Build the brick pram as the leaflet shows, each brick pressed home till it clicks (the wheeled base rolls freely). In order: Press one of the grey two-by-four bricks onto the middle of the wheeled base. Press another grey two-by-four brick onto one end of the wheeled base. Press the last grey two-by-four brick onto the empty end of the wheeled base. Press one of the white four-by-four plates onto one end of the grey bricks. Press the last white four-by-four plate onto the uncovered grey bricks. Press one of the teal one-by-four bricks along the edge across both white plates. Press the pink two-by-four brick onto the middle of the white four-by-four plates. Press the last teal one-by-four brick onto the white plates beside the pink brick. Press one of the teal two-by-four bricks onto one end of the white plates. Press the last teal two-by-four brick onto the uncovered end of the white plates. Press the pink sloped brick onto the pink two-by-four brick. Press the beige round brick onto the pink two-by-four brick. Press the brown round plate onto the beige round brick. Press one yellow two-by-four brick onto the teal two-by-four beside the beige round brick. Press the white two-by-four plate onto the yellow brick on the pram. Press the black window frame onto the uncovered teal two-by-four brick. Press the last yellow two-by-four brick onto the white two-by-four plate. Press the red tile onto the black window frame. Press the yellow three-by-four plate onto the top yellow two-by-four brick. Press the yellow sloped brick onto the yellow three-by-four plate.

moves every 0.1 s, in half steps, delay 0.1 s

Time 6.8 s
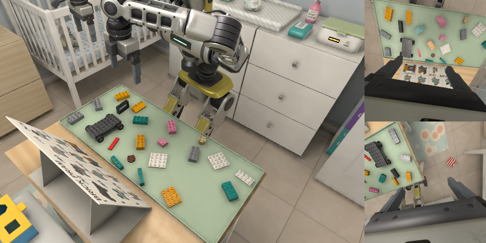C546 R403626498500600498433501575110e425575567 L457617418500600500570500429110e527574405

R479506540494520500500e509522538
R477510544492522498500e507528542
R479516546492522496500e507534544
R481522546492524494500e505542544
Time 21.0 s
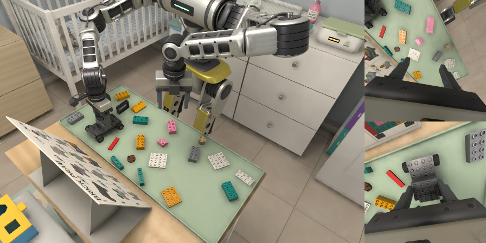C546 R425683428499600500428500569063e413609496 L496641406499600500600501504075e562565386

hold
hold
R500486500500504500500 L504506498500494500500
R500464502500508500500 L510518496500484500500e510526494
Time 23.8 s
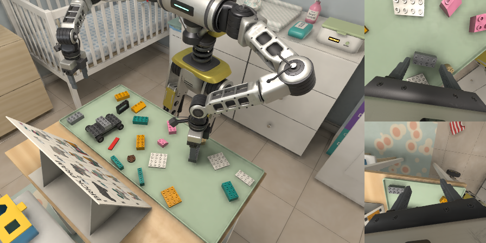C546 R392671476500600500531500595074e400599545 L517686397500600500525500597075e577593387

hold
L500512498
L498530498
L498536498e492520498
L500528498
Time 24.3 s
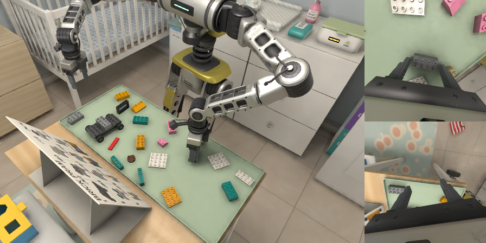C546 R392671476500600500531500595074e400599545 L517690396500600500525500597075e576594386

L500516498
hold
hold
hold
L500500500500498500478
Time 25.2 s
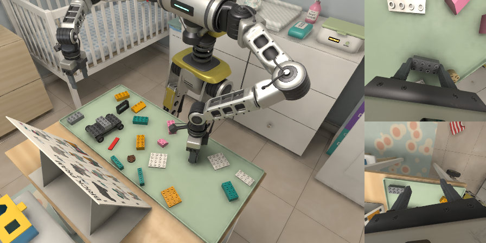C546 R392671476500600500531500595074e400599545 L517693396500600500524500597063e575597386

L492460506500492500500
L470452516500482500500
L440462531500474500500
L417474541500472500500
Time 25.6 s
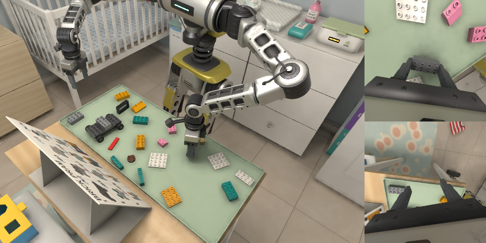C546 R392671476500600500531500595074e400599545 L512685399500600500515500599063e575595386

L411482545500470500500e406504485
L413486545502470500500e400504492
L411486545500470502500
L411486545500470502500
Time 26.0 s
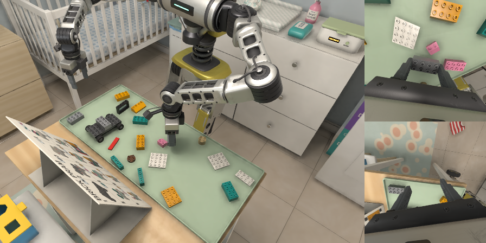C546 R392671476500600500531500595074e400599545 L492681408500600500492500600063e555596382

L413486547500470500500
L413486545500470500500
L411486545500470500500
L411486545500470502500
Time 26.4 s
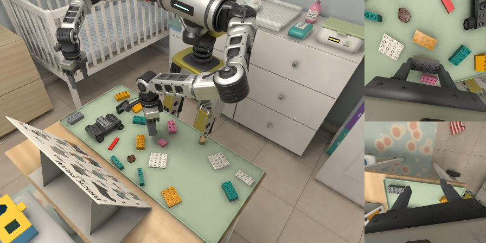C546 R392671476500600500531500595074e400599545 L472678417500600500469500595063e534599385

L413486547500470502500e415502537
L413486545500470500500
L411486545500470500500
L411488545500470502500
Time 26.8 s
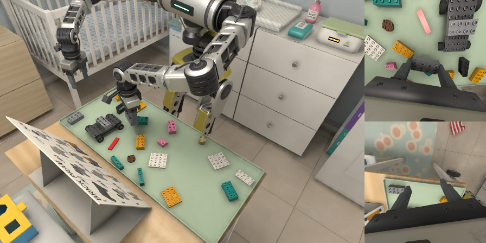C546 R392671476500600500531500595074e400599545 L452675427501600500448500585063e515600392

L413490545500470502500
L427504537500474502500
L456526523500480502500
L480536510500486502500
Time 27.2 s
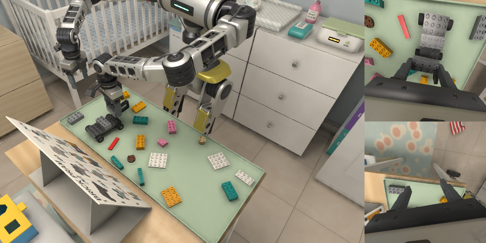C546 R392671476500600500531500595074e400599545 L435675436500600500431500572063e499602405

L494528502
L498518500
L500514498
L500510498
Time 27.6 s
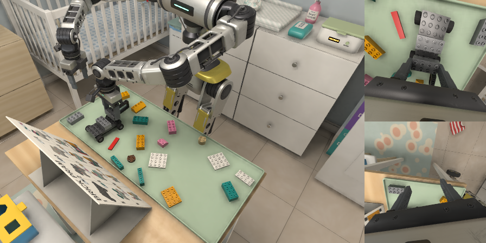C546 R392671476500600500531500595074e400599545 L433681436500600500428500569063e497606408

L500506500
L500504500
hold
hold
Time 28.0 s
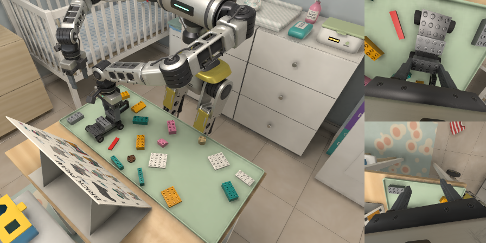C546 R392671476500600500531500595074e400599545 L433682436499600500428500569063e497607409

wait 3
L500502500500500498500
L500506502
L502508502
L502506500
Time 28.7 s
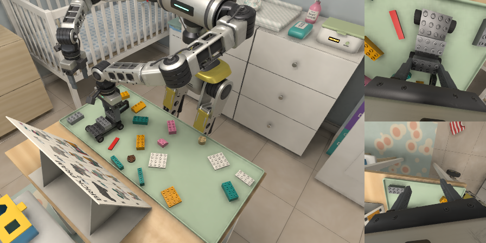C546 R392671476500600500531500595074e400599545 L433683436500600500428500569063e497607409

L500506500
L500508500
L500514500
L500518500
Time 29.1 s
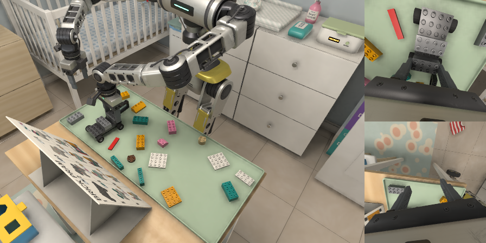C546 R392671476500600500531500595074e400599545 L433684436500600500428500569063e497608410

L502526500
L502534500
L502534500
L504536502
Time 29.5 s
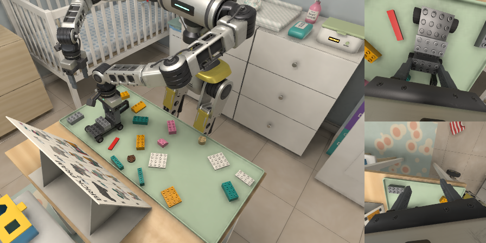C546 R392671476500600500531500595074e400599545 L433685436500600500428500569063e496609410

hold
hold
L506524504
L506512504
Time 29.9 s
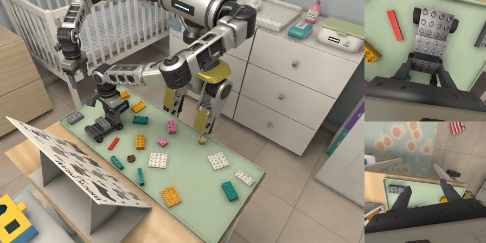C546 R392671476500600500531500595074e400599545 L433685436500600499428500569063e496609410

L502506502
L502500502
hold
L500500500
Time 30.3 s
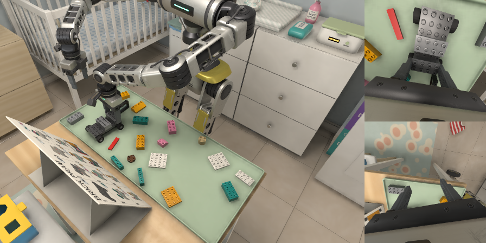C546 R392671476500600500531500595074e400599545 L433685436500600499428500569063e497609410

L500500500
hold
hold
L500500500502500500513
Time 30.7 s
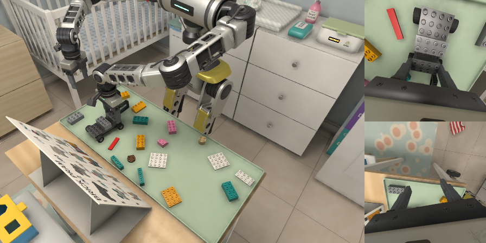C546 R392671476500600500531500595074e400599545 L433685436500600500428500569063e497609410

L500500500500500500500
hold
hold
hold
R498504482500506500500 L500482500
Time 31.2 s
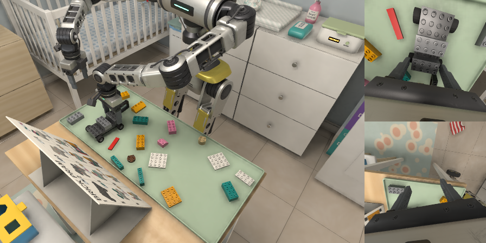C546 R392671476500600500531500595074e400599545 L433685436500600500428500569076e497609410

R497510456500512500500 L502456498500502500500
R495516428500518500500 L522448488500504500500
R493520410500524500500 L554460475502508500500
R495522402500526500500 L579482463502510500500
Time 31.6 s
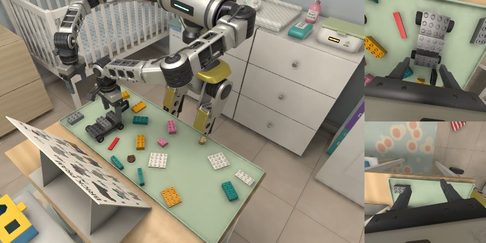C546 R391673466500600500539500592074e400601536 L435678435500600499429500570076e499604406

R495524402500528502500 L589500459500510500500
R495534418500526502500 L593510457500510498500
R497546444498522502500 L593512457500510498500e577488451
R496544470498514502500 L593512457500510500500
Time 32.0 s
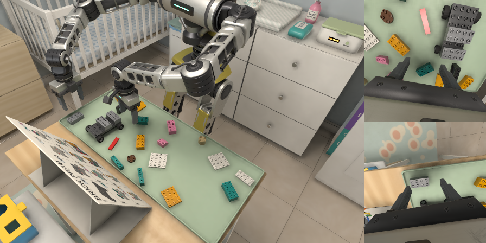C546 R391679446500600501557499582074e404606514 L454676427500600500435500576076e515602393

R498532490500506500500 L593510457500510500500
R498516498 L593512457500510498500
L593512457500510498500
L591512459500510500500
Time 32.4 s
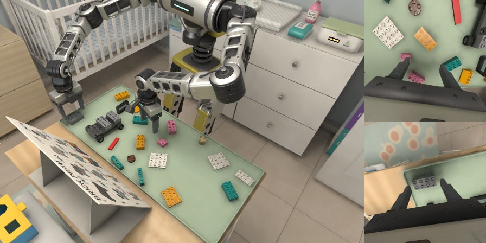C546 R391686442500600501563499578074e407610509 L475678418500600500441500580076e535600385

L593512459500510500500
L593512457500510498500
L591512457500510498500e596484503
L591510457500510500500e598480511
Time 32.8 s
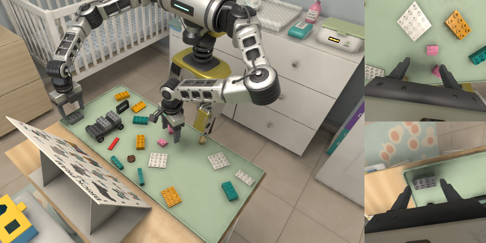C546 R391686442500600500563500578074e407610509 L496681409500600500447500585076e557598383

L591510457500510500500
L593512457500510498500
L593512457500508498500
L593510457500508500500
